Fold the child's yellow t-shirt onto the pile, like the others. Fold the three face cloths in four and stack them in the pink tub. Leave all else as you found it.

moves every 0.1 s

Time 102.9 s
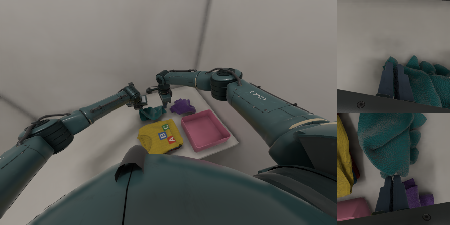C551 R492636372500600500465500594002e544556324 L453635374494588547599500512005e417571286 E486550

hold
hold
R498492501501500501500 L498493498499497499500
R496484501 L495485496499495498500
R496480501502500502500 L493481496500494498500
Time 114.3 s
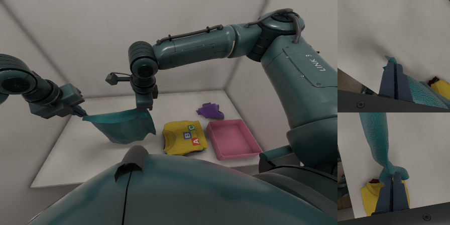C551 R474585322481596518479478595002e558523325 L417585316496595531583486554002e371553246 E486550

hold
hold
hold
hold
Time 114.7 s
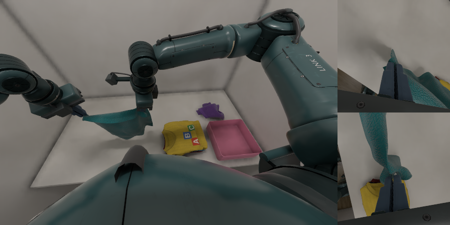C551 R474585322481596518479478595002e558524325 L417585316496595531583486554002e371553246 E486550

R500501497498506501500 L499501497
R500503493496512501500 L499503493
R501505491495513501500 L499504492
R501505492495513502500 L499504492
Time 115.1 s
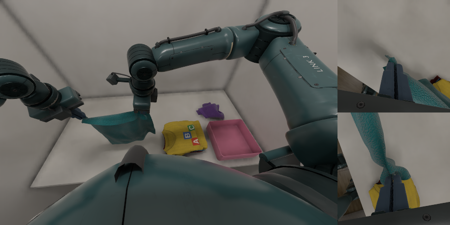C551 R474586320482597516494483598002e557524326 L417586314496595531583486554002e370553244 E486550

R501505493494513502500 L499503492
R501504492494513502500 L499503492
R501504492495514501500 L498504492
R501504492495514501500e498499500 L499504492
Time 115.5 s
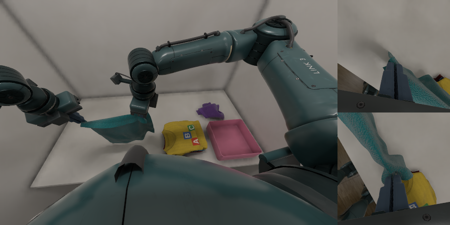C551 R474588316482598512514490599002e557526326 L417587310497595531583486554002e369553240 E486550

R500505492494513502500 L499504492
R500504493494513502500 L498504492
R501505493495513501500 L499504492
R501504493495512501500 L499503492
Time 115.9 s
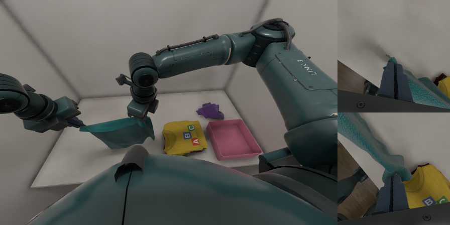C551 R475590313482598508533498594002e557527326 L416589307496595531583486554002e368552237 E486550

R501502495497508501500 L499502495
L499501498500501500500
R500500500
hold
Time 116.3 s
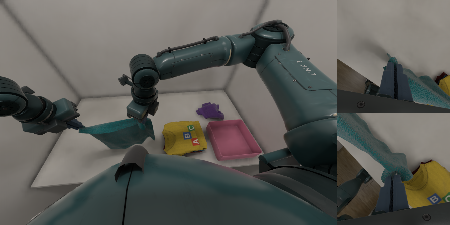C551 R475591312482598507537500593002e558528326 L416590306497595531583485554002e368552235 E486550

hold
hold
hold
hold
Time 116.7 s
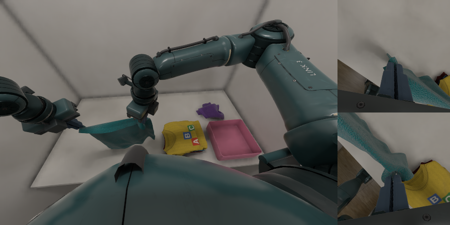C551 R475591312482598507537500593002e557528326 L416590306497595531583485554002e368552235 E486550

R499503506 L500502507
R499505513 L499504513
R498507517 L499506516
R498508517 L499506516
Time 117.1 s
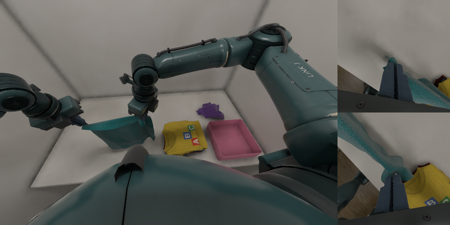C551 R474593318482598507537501593002e558530326 L416592311497595531583486554002e369554238 E486550

R498508516 L499506516
R498508516 L499507516
R498509516 L499508517
R498509516 L499508517
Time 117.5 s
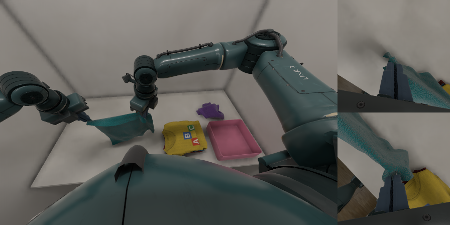C551 R473597324482598507537501593002e557532327 L415595318497595531583485554002e371556243 E486550

R499509517501500500500 L499508517
R499510517 L499509517
R498511517502500500500e499502500 L498510517
R498511518 L499511517e505502511
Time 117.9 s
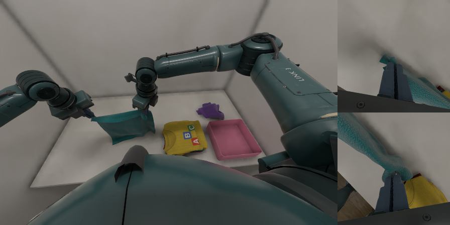C551 R472600331482598508537499593002e557534327 L415598325497595531583485554002e373558248 E486550

R498512518502500500500 L498512517e506502511
R498513517502500501500 L498511518
R499514517502499501500 L499513517
R499513518502499500500 L499512517
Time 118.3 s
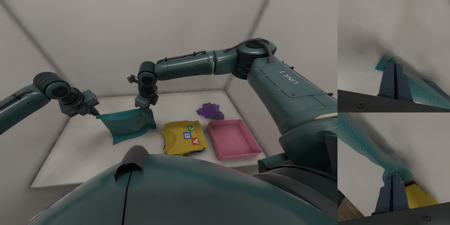C551 R472607339481598511536497593002e555537327 L414604333497595531583485554002e376560253 E486550

R499513517503500500500 L498513517
R498513517503500501500 L498514517
R498514517503499502500 L499514516
R499514517 L499514516
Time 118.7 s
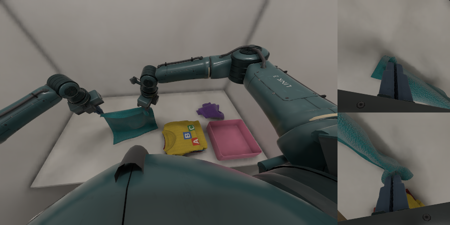C551 R471612347480597514535494594002e554541327 L413610340497595531583485554002e379563257 E486550

R499514516503499501500 L498514516
R498514516503499501500 L498514516
R498514515503499502500 L499514515
R499513515 L499513515
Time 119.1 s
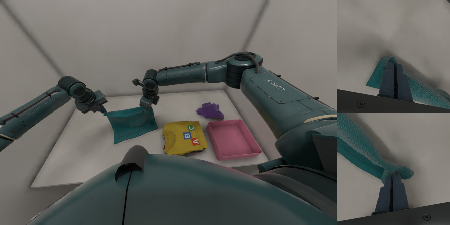C551 R470619353477596517533491594002e553545327 L413616347497595531583485554002e383565261 E486550

R499512514502500501500 L499513514
R498511513502500500500 L499512513
R499512513502500500500 L499512512
R499511513502500500500 L499511512
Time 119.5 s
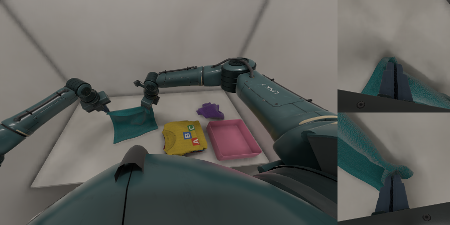C551 R469624359477595519533489594002e551548326 L412621353497595531583485554002e386567265 E486550

R499511512502500500500 L500510512
R499510511 L499510512
R499510511502500500500 L499510511
R499508510 L499509509
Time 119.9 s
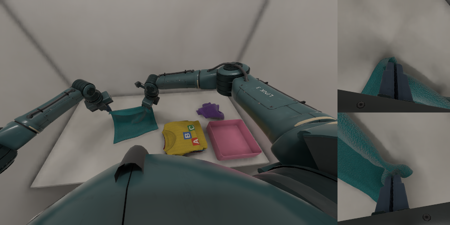C551 R469628364477595521533487594002e548552325 L412626357497595531583485554002e390568269 E486550

R500505506 L499505505
hold
R500500500501500500500 L500500500
hold
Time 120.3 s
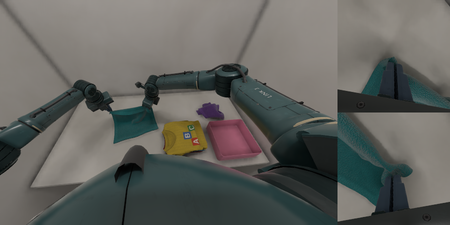C551 R469629365477595522533486594002e547553325 L412627358497595531583485554002e391569270 E486550

hold
hold
hold
R499503502499499500500 L501500495499498500500
R499507505498499500500 L501501490498496499500
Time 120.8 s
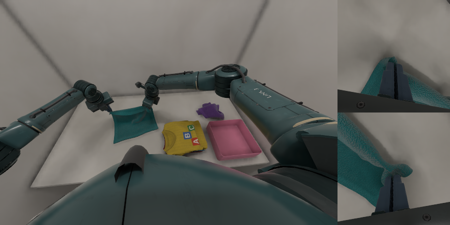C551 R468630365477595521532487594002e547553325 L412627357496595530582486555002e391569270 E486550

R499509505498499500500 L502502488498495498500
R499508504499498500500 L502502487497495498500
R499507503499498500500 L502502487497496499500
R499507502498499500500 L503503487498496499500
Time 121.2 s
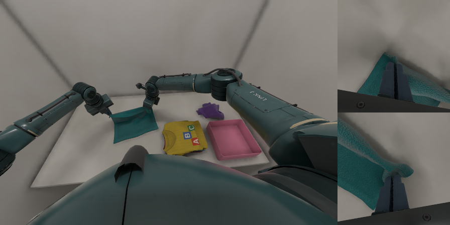C551 R468633367476596518530490595002e544556324 L413628352497596527578486561002e389570267 E486550

R499507501498499500500 L503505487498495498500
R500506500498499500500 L502505486497495498500
R500506499498499500500 L503505486497494498500
R501506498497499500500e497501499 L504505486497494499500
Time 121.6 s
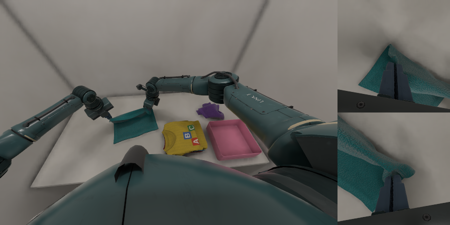C551 R468636367476596514528493596002e543558323 L414630346498597523572486568002e388571264 E486550

R501506497497499500500 L504507486497494499500
R501505497497499500500 L504507486497494499500
R501505494497499500500 L504508486497494499500
R501505493497499500500 L504510486497494498500
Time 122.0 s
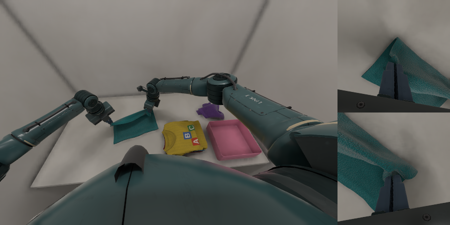C551 R468638365476597509526498596002e542559323 L416633340497598519566488574002e387573262 E486550

R502505492497499500500 L505511485496493498500
R502505492497499500500 L506511485496493499500
R503505490497499500500 L507512485497494499500
R503504489497499500500 L507513486497494499500
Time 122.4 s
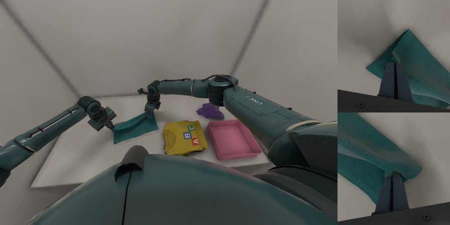C551 R469640361476597504525502597002e543560323 L419638333498599514558490581002e387575259 E486550

R502504488497498500500 L507513485497494498500
R502503488497498500500 L506512486497494498500
R502502492 L504508491
hold
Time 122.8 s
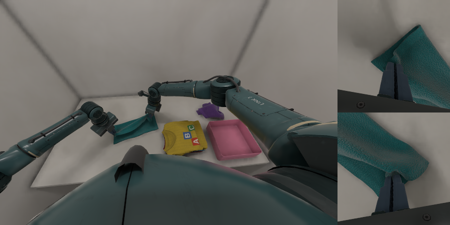C551 R470641357476597501523505597002e545561323 L421642329499599510553492584002e387578257 E486550

hold
hold
hold
R503502492498500500500 L501502494
R507504485497499499500 L503505488
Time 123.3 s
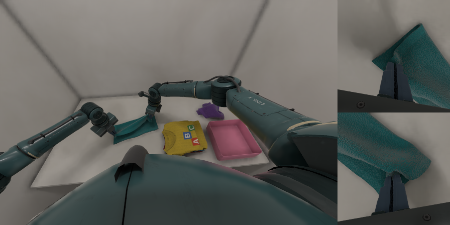C551 R471642355476597500523506597002e546561323 L421643327499599510553492584002e387578257 E486550

R509505483497498499500 L504507485
R508504485497498499500e508498501 L504506487
R507505487497499498500 L502506489
R505505490498499498500 L501506491
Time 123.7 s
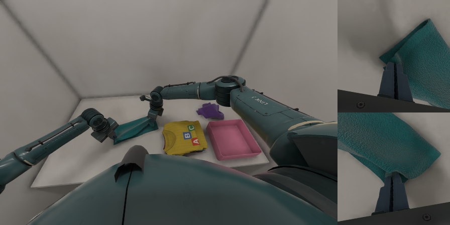C551 R474644349478597496521509597002e550561323 L423646322499599510553492584002e385579253 E486550

R504506492497498499500 L501506493
R503506496497498499500 L501506496
R501506499 L500506498
R499506500 L500507500
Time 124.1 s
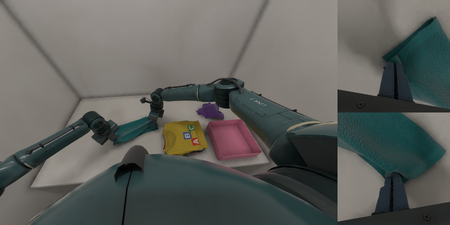C551 R475647347480598492519512597002e549563323 L423648320499599510553492584002e385580252 E486550

R499506501 L499507501
R499507503 L499506501
R498507505 L498505502
R497507506 L498506503
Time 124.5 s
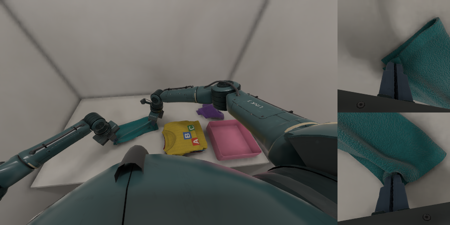C551 R474650348479598492519512597002e547565322 L423651321499599510553492584002e386581252 E486550

R496508508 L497506505
R496508509 L497506506
R498505506
hold
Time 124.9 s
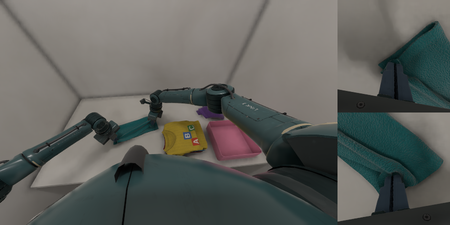C551 R473652351479598492519512597002e543567320 L422652323499599510553492584002e387581253 E486550

L500500500
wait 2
L498500500
L496500500
L495500501
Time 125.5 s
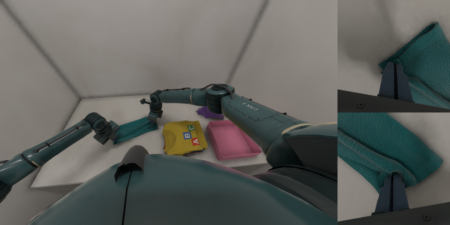C551 R473652351479598492519512597002e543567320 L421653323499599510553492584002e387581253 E486550

L496500500500500501513
hold
L499499499500500500524
R501500499 L500498499
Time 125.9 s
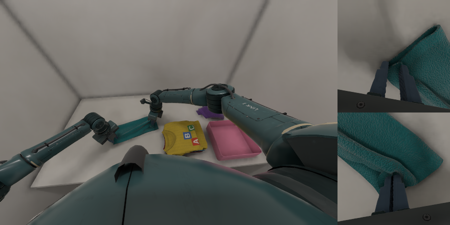C551 R473652351480598493519511597002e543567320 L420652323499599510553492584024e387581253 E486550

R503500497 L500497500500500500509
R506500496 L500497500
R507500496 L500496500500500500503
R507500496 L499496500
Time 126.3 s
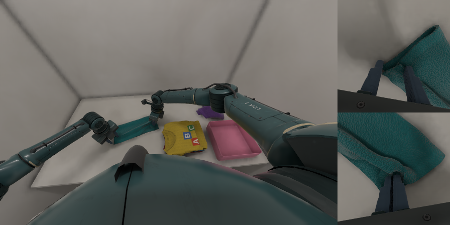C551 R475652350479598493519511597002e546567321 L420651323499599510553492584036e386580253 E486550

R505500496500500500510 L499495500
R503499498 L499494500
R501499499500500500520 L499493500
R500498500 L498492500
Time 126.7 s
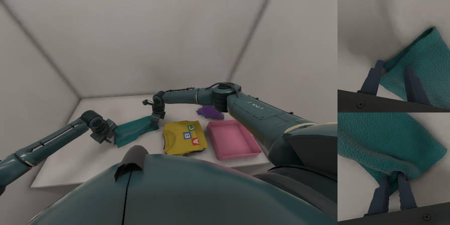C551 R477652349479598493519511597021e548566321 L420648323499599511553492584036e385579252 E486550

R501497500500500500515 L498492500
R501496500 L497490500
R500496500500500500504 L497488499500499500500
R499493500501502499500 L497487500501498500500
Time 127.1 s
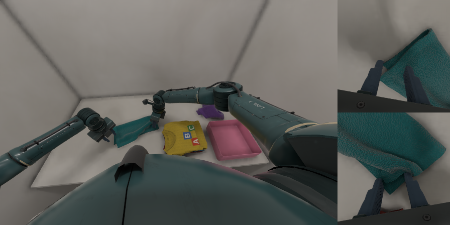C551 R477651349479598493519511597036e549566322 L419645323499599510553492584036e384578252 E486550

R499490500502505499500 L496486500502496500503
R499486500503506499500e505487505 L495484500502495499500
R498482499503506499500e505484506 L495481499502495499500e492490496
R497477500503506499503 L494480499502496500500
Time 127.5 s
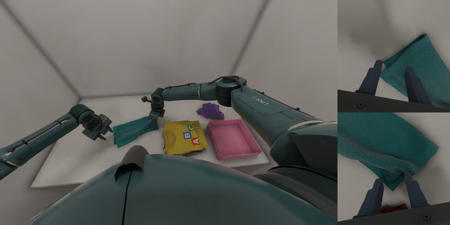C551 R476645349481598498527507596036e551561323 L417637323499599513547489588039e381575250 E486550

R497473500503506499500 L494478499503496500500
R497471499503506499500 L493477499503495500500
R496471499502506500500 L493477499502495499500
R497481500501504500500 L496485499
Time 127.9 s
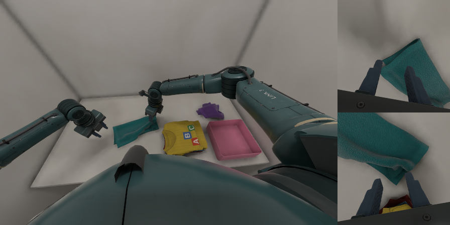C551 R475633349482598505536502593039e553554325 L414628322498599517541485590039e378571248 E486550

hold
R500500499 L500500501
hold
R500500500 L500500500
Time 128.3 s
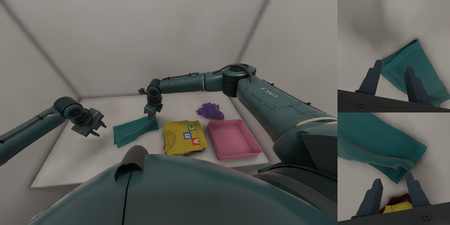C551 R475631349482598505537502593039e553553325 L413626322498599517541485590039e378570248 E486550

R500501500 L501501499500501500500
R500505500499504499500 L505507498499505501500
R500510499499507497503 L510513497497510501500
R500512499498508496500 L512516497497512501500
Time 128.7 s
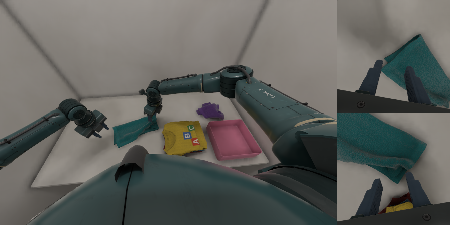C551 R475634348485599505543502590042e551554325 L416630321499599515549488586039e378571248 E486550

R499512499498509497500 L512516496497513501500
R500511500498509497500e489503499 L512516496497513501500
R500512499499508497500 L512515496496513501500
R500512499499508497500 L512515496496512500500
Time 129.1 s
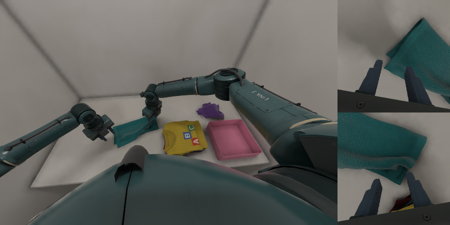C551 R475639348490599504554502584042e547555325 L421636320500600510565493576039e381574251 E486550

R500512499498509497500 L512515496497512500500
R500511499498509497500 L512516496497513501500
R500511499498509497503 L512516496497513501500
R500512499498509497500 L512516496497512501500
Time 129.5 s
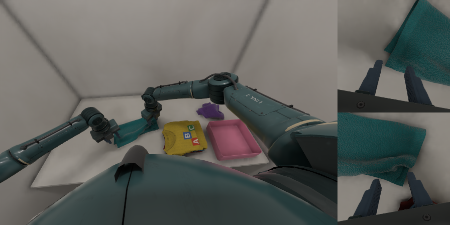C551 R475644348495600502565502576045e543559323 L427643318501600505578496562039e384576254 E486550

R500512499498509497500 L512516496497513501500
R499511499499508497500 L512515496496513501500
R500511499499508497500 L511514496497512501500
R500507499499505498500 L507509498498507500500
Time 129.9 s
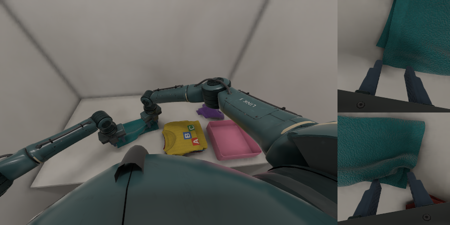C551 R474648347500600500574500567045e539562321 L431649316500600500588500548039e388579257 E486550

L502503499
L500500500500500500500
hold
R500501501 L500501500
R500505501 L502504501
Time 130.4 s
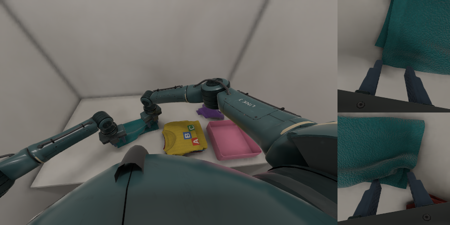C551 R475649347500600500574500567045e538562321 L431650316500600500588500547039e388579257 E486550

R500510500 L504508502
R500512499 L504510502
R500511500 L502510501
R500509500 L501508500
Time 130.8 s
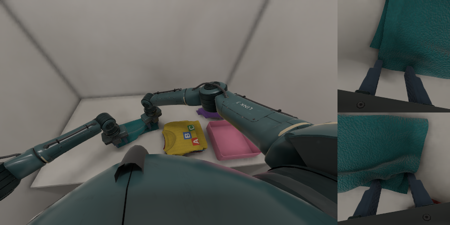C551 R474653347500600500574500567045e536565320 L433654317500600500588500547039e390581258 E486550

R501508500 L500507500
R500506500 L500506500
R500504500 L500505500
R500503500 L500504500
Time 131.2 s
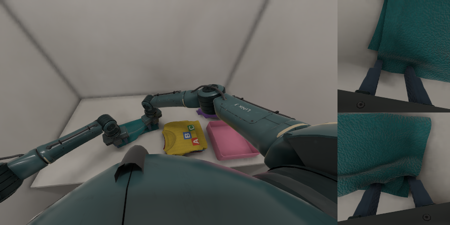C551 R474655347500600500574500567045e536567319 L433656317500600500588500547039e391582258 E486550

hold
hold
R500500500
R500499500
hold
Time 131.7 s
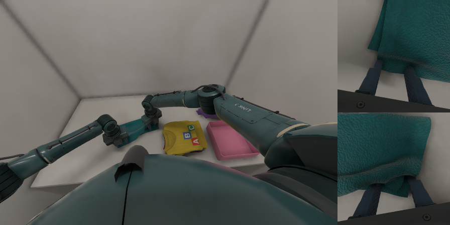C551 R475655347500600500574500567045e536567319 L433656317500600500588500547039e391582258 E486550

hold
R500500501500500500496
hold
hold
hold
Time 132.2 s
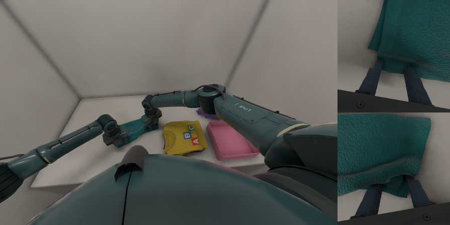C551 R475655348500600500574500567042e536567319 L433656317500600500588500547039e391582258 E486550

R500500500500500500495 L500504500500500500497
L501504500
R500500500500500500496 L501504500499500500496
L502504500
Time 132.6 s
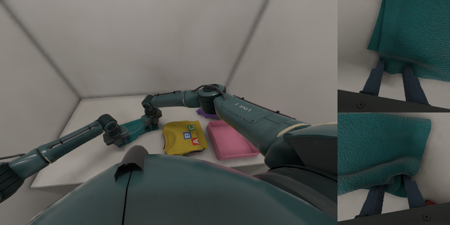C551 R475655347500600500574500567033e536566319 L433656318500600500588500547032e391582259 E486550

R499500501500500500495 L502504500500500500496
L502504501
R500501500500500500496 L502504500500500500496
R500501500 L503504501
